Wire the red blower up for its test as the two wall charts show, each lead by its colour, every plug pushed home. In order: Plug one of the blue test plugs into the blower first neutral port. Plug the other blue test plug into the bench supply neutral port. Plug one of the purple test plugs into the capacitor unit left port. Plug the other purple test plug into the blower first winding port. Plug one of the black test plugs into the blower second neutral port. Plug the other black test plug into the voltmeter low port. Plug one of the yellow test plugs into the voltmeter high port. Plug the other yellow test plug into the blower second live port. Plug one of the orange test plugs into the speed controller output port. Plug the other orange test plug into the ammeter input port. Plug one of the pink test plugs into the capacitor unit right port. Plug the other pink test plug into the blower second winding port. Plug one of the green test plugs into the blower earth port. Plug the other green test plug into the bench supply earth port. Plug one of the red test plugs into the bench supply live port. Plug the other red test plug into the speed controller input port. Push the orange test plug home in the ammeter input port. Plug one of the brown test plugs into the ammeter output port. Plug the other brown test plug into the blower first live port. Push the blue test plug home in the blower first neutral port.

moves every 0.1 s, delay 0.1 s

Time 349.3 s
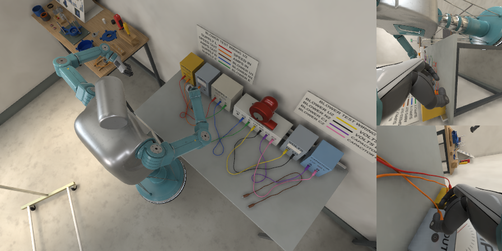C565 R480826464542580543427501569012t517528607i517567608m506543574e487784357 L371804497559577524463500593013t517473607i517433608m506456574e294739459

R491478470500494500500
R498482455499491501500
R507488444497490501500
R514492440493497501500
R518494441489506501500
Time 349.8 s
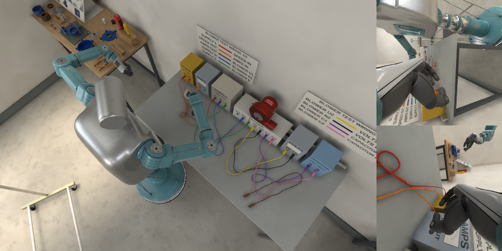C565 R479817445537580547420502560012t517528607i517567608m506543574e497781341 L371804497559577524463500593013t517473607i517433608m506456574e294739459

R521495442486514501500
R523495443485518502500
R524495444485521503500
R525495444485523504500
R525495444485524504500
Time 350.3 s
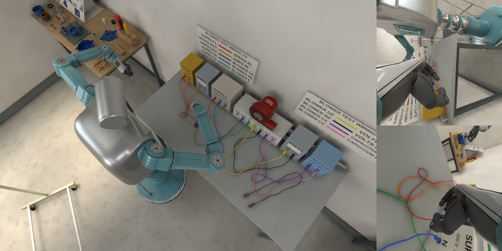C565 R491814414543588518436515575012t517528607i517567608m506543574e503774320 L371804497559577524463500593013t517473607i517433608m506456574e294739459

R525495443487524505500e502478465
R524496442490525505500e499476459
R524496441493525505500
R522497441495524505500
R521497440497523504500
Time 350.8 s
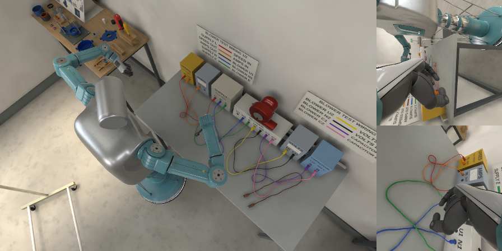C565 R504811383535592483472528592012t517528607i517567608m506543574e504763300 L371804497559577524463500593013t517473607i517433608m506456574e294739459

R521498440500522502500
R521498439502522501500
R519498439503521500500
R518498439503521498500
R518499438504521496500e462450471
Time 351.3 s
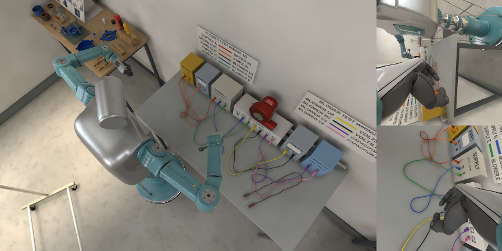C565 R516810348522593472513526596012t517528607i517567608m506543574e489734270 L371804496559577524463500593013t517473607i517433608m506456574e294739459

R518499438505520494500e461457477
R517499438505520493500e461466481
R517499438505521492500e463477483
R517500439504523491500e465491483
R517501441503525490500e468504483
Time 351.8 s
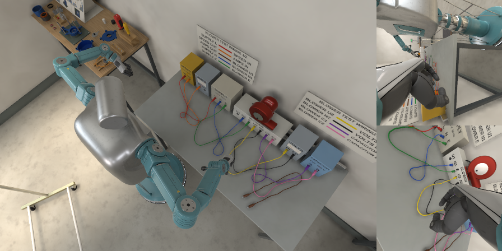C565 R525810319521594473546515587012t517528607i517567608m506543574e473720261 L371804497559577524463500593013t517473607i517433608m506456574e294739459

R516502447501526490500e473514484
R516502454500526491500e480519487
R515503462498527492500e490521491
R514503469497528494500e499521495
R513504477496528495500
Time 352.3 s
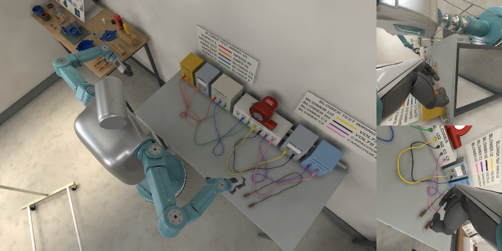C565 R535811291521591463585501552012t517528607i517567608m506543574e461728253 L371804496559577524463500593013t517473607i517433608m506456574e294739459

R512505483496528496500
R510506490496527497500
R509506496495528498500
R509507502495528500500
R508508506496528501500
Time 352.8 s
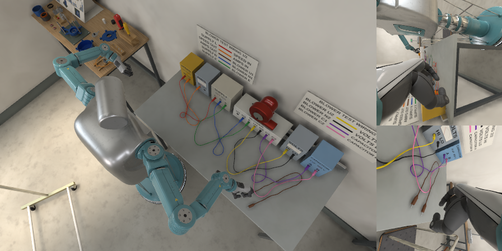C565 R540813284507587452600498509012t517528607i517567608m506543574e471735256 L371804496559577524463500593013t517473607i517433608m506456574e294739459

R507508508496528501500
R507508509496528502500
R507509508497528502500
R507510507497528502500
R507510505498527502500
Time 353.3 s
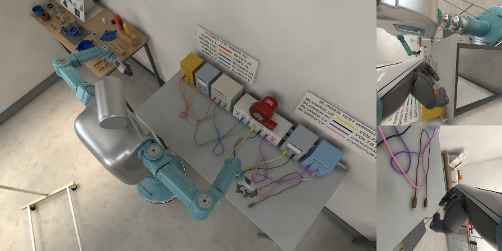C565 R543817287479584450591499459012t517528607i517567608m506543574e490743271 L371804497559577524463500593013t517473607i517433608m506456574e294739459

R507511503498527502500
R506512501499528501500
R505514499499528501500
R505515496500527500500
R504515495500524500500e512510526
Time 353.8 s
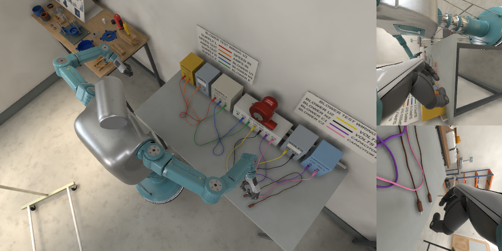C565 R545824289454582466559500419012t517528607i517567608m506543574e501750286 L371804497559577524463500593013t517473607i517433608m506456574e294739459

R503510497500515500500
R502503499
R500500499500501499500
hold
hold
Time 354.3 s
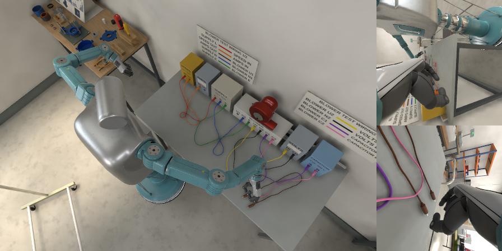C565 R546828289447582478538500408012t517528607i517567608m506543574e504753294 L371804497559577524463500593013t517473607i517433608m506456574e294739459

hold
R500509498
R500519497500501501500
R500524498
R501523499
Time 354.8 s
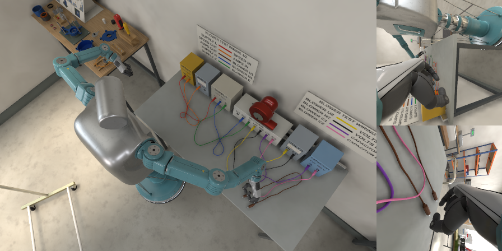C565 R546831288447582478538500407012t517528607i517567608m506543574e504755296 L371804496559577524463500593013t517473607i517433608m506456574e294739459

R500519499
R500513499
R500507500
hold
Rt501499500
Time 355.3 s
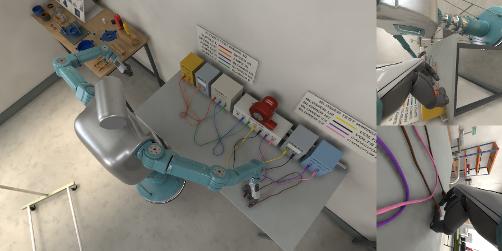C565 R546839287447582478537499407012t517528606i517567607m506543574e505760300 L371804497559577524463500593013t517473607i517433608m506456574e294739459

hold
hold
Rt501505501i500496501
hold
Rt501504500i501495500
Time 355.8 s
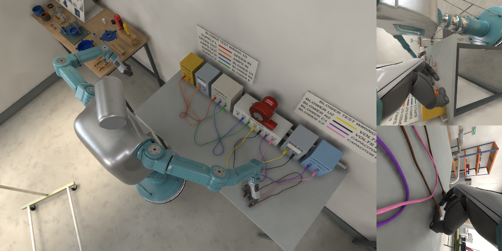C565 R546839287447582478537499407010t517529606i517566608m506543574e505760300 L371804497559577524463500593013t517473607i517433608m506456574e294739459

Rt501502500i501495500
Ri501495500
Rt501501500i501495500
Rt500502500i500495500
Rt500503500
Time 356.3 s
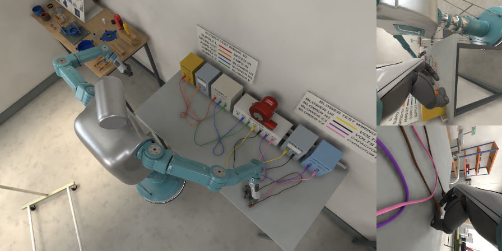C565 R546839287447582478537499407005t517532606i518561607m506543574e505760300 L371804497559577524463500593013t517473607i517433608m506456574e294739459

R500503501i500496501
Rt501502499i500498499m500500499
Rt502508496i502492496m500500497
Rt503514492i503486492
R500496502t502515491i503485491m500500497
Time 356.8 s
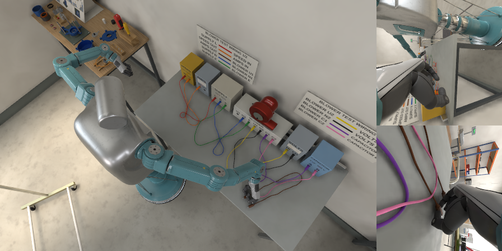C565 R546839287447582478537499407002t517534606i518559607m506543573e505760300 L371804497559577524463500593013t517473607i517433608m506456574e294739459

R500485502t502516491i503484491m500500497
R500475501499495499500t502515492i503485492m500500497
R500471502499485498500t501510495i502489495m500500497
R501475503498477497500t500507496i501492496m500500497
R502483503498473496500t500509496i501491495m500500497
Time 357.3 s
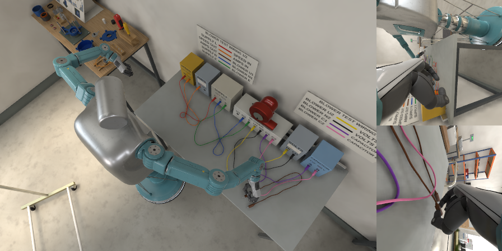C565 R546831288451582472547498412001t518535606i519558608m507543569e503754293 L371804497559577524463500593013t517473607i517433608m506456574e294739459

R502488504499472495500t501510494i501489493m500500497
R501490504500472495500t501509496i501491495m500500497
R501492504500472495500t501511494i502489493
R501493504500472495500t501512493i502488492m500501498
R501493504501472495500t502514492i503486491
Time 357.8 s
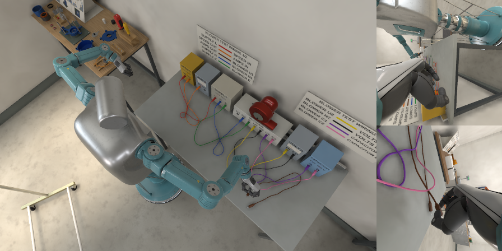C565 R548824289478585452583491445001t518534606i518558608m507543564e496747279 L371804497559577524463500593013t517473607i517433608m506456574e294739459

R501494504502472496500t502516491i503485490m500501499
R500494504503472496500i504484489
R500494506503472496500t502518490i503483489e475491476
R499494508503472497500e475491480
R497495511504472498500e475491482
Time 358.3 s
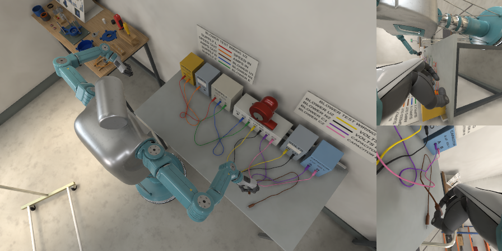C565 R550820292513587453599484498002t518535606i518558608m507545563e483740264 L371804497559577524463500593013t517473607i517433608m506456574e294739459

R495495513504472499500
R493495517503472501500
R491495521503472502500
R489496525502472503500
R486496530501471504500
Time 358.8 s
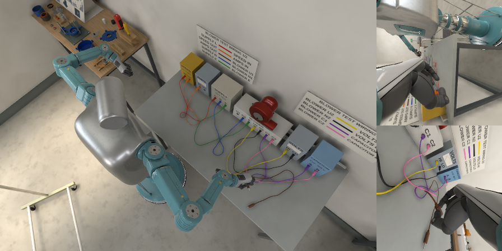C565 R547818302533590470587484546002t518535606i519558608m507545563e473735258 L371804497559577524463500593013t517473607i517433608m506456574e294739459

R483497536500472506500t502516491i503484490
R478498543498473507500i503483489
R474499551496474508500i503484490
R471499555494476508500t501512494i503488493m500501499
R470500557492478508500t500508496i501491495
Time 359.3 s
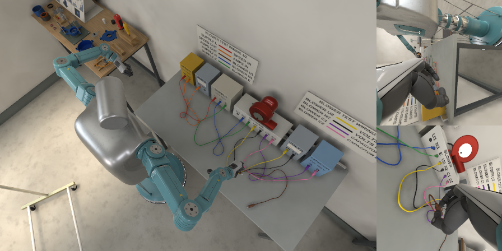C565 R537816321534592482560494580002t518535606i518558608m507545563e476730260 L371804496559577524463500593013t517473607i517433608m506456574e294739459

R469501557491480507500i500491495
R469501558491480506500t501507497
R470500558492479504500
R471500559493478503500
R472499559495478502500e528540535
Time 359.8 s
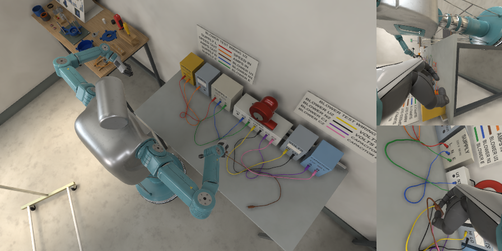C565 R520817351532593480525513596002t517535606i518558608m507546562e491739271 L371804497559577524463500593013t517473607i517433608m506456574e294739459

R473498559496477501500
R475497559498476500500
R475499559501475500500t502508496i502491494m500500501
R477498559503474500500t502510495i502489493
R479497559505474500500t502512494i503487492
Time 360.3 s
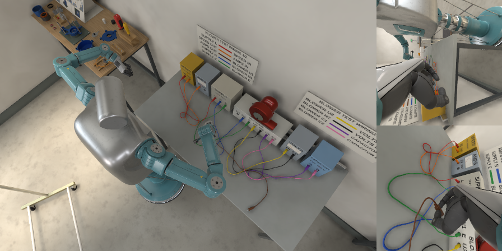C565 R505816382537592489483518597002t517535606i518558608m507546562e503759293 L371804497559577524463500593013t517473607i517433608m506456574e294739459

R479497559507474500500t502514493i503486491e509514545
R479498559508474501500t502516492i503485490
R478500558510476501500t503517490i504483488
R476502557512479500500t502517491
R473506555514483500500
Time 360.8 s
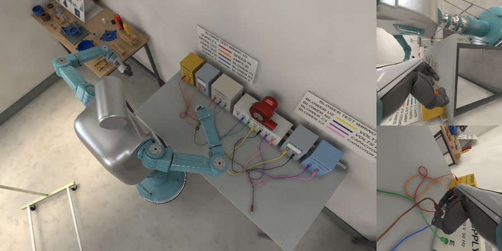C565 R492815413535592517440507580001t517535606i519558608m506546563e506767317 L371804497559577524463500593013t517473607i517433608m506456574e294739459

R471511554517488499500
R476516552518493499500
R488521550517496499500
R503522544513499499500
R517520535
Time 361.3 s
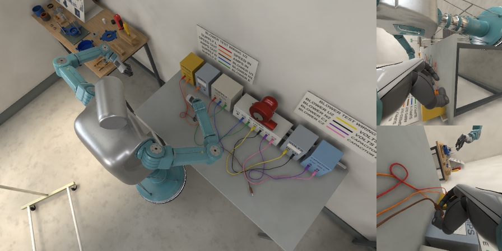C565 R479822445529581550425486565001t517535606i518558608m506546563e498780339 L371804497559577524463500593013t517473607i517433608m506456574e294739459

R522515526
R521508519
R514504512
R507501505500500500500t503515492i504484489
Rt502510495i503488492m500500499
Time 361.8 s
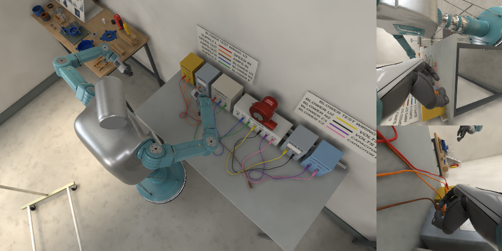C565 R488827457529580553425484565001t517535606i518558608m506546563e495779347 L371804497559577524463500593013t517473607i517433608m506456574e294739459

Rt502506497i502491494
hold
Rt501507497
hold
hold
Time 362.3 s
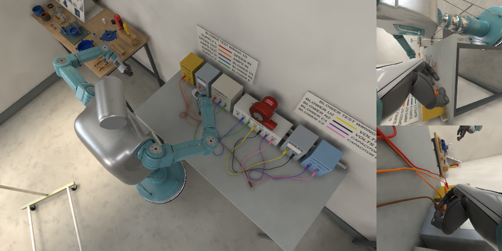C565 R488827457529580553425484565002t518534606i519557608m507546562e496779347 L371804497559577524463500593013t517473607i517433608m506456574e294739459

R502500500494499505500
R503500500489499510500
R503499501487499512500t501508497i502491494m500500501
R502500502487498512500i502491495
R505499505491499508500
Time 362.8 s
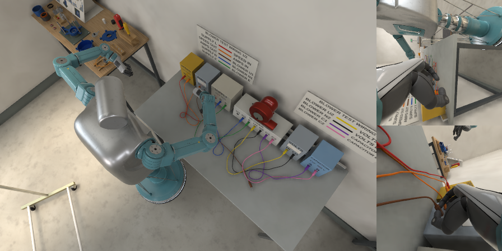C565 R488828456519588542426485566002t518534606i519557608m507546562e495777352 L371804497559577524463500593013t517473607i517433608m506456574e294739459

R508499508
R508500507500499500500t501507497
R507499505
R506499504t500509496i501490493
Rt500511495i502488492
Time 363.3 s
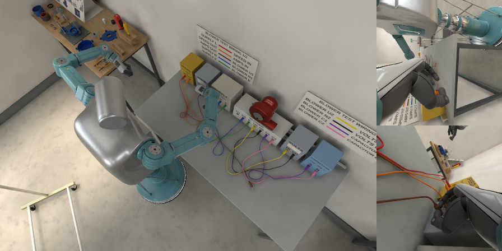C565 R490828459512593536426484565002t519534606i520557608m506546563e492775360 L371804496559577524463500593013t517473607i517433608m506456574e294739459

Rt499513494i502487491
Rt499514494i503485490
Rt500516493i504484489
Rt499516492i503483488
hold
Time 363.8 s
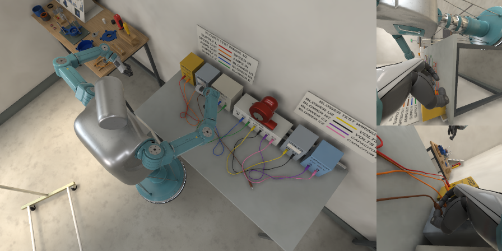C565 R490828459512593536426485565002t520535606i519558608m507546563e492775360 L371804496559577524463500593013t517473607i517433608m506456574e294739459

hold
hold
R499500496e506498493
R493500492500502500500
R492501492t500514493i503484489
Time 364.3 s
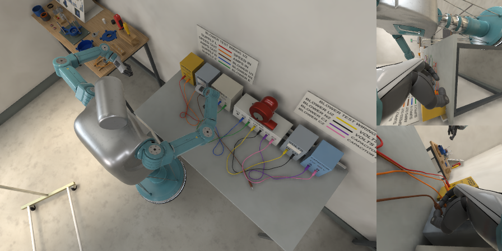C565 R490828459513592536426485565001t519535606i519558608m507546563e492775359 L371804496559577524463500593013t517473607i517433608m506456574e294739459

Rt500510496i502487492m500500499
Rt500506498i502491494
hold
hold
hold
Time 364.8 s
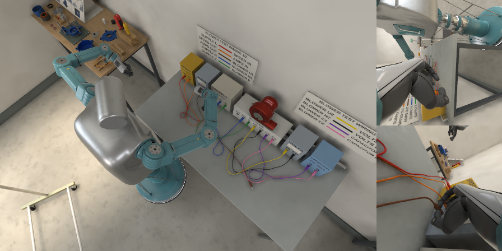C565 R489828456513593536427485566002t518535606i520558608m507546562e494775356 L371804497559577524463500593013t517473607i517433608m506456574e294739459

R501500501500502499500
R502500503501505499500
R504499505
R506499507
R507499507
